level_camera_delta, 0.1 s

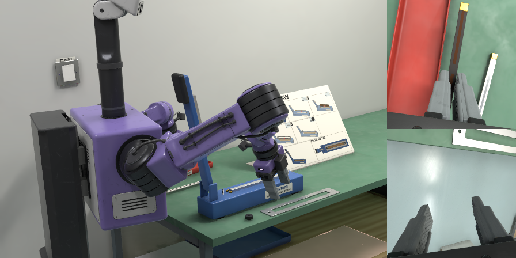R 218 597 1597, 30 91 29, 55 -41 72, 56. L -75 651 2079, 30 91 27, 68 -1 -73, 11. Base. Camera 736, -1 25 97, 100 5 0

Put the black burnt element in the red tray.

R500500500 L490505556501498500490 B500500500
